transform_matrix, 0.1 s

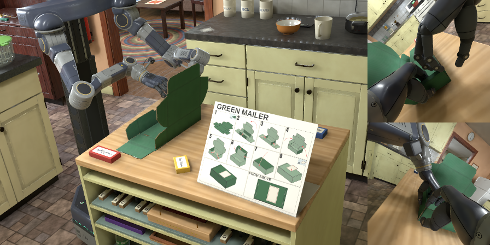R 471 80 77, 46 20 -87, 89 -5 46, 37, tips 15 16 124, 20 58 122, 5 78 125, -12 78 121, -27 80 109. L 544 81 36, 0 -6 -100, -4 100 -6, 5, tips 17 -33 123, 20 -54 125, 4 -54 125, -13 -53 121, -27 -54 109. Base. Camera 1815 -1149 885, -64 62 -46, 73 68 -9
right matrix: -0.046 0.889 0.456 0.471 0.978 -0.053 0.202 0.080 0.204 0.456 -0.866 0.077; gripper: 0.037; thumb: 0.015 0.016 0.124; index: 0.020 0.058 0.122; middle: 0.005 0.078 0.125; ring: -0.012 0.078 0.121; little: -0.027 0.080 0.109
left matrix: -0.999 -0.040 -0.002 0.544 -0.040 0.998 -0.057 0.081 0.004 -0.057 -0.998 0.036; gripper: 0.005; thumb: 0.017 -0.033 0.123; index: 0.020 -0.054 0.125; middle: 0.004 -0.054 0.125; ring: -0.013 -0.053 0.121; little: -0.027 -0.054 0.109
base: 0.000 0.000 0.000

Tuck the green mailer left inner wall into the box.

right matrix: -0.045 0.892 0.451 0.471 0.978 -0.054 0.203 0.076 0.205 0.450 -0.869 0.081; gripper: 0.041; index: 0.020 0.070 0.124; middle: 0.004 0.078 0.126; ring: -0.012 0.077 0.121
left matrix: -0.999 -0.043 -0.002 0.544 -0.043 0.998 -0.056 0.082 0.004 -0.056 -0.998 0.035; gripper: 0.000; thumb: 0.017 -0.039 0.122; index: 0.020 -0.050 0.124; middle: 0.004 -0.053 0.124
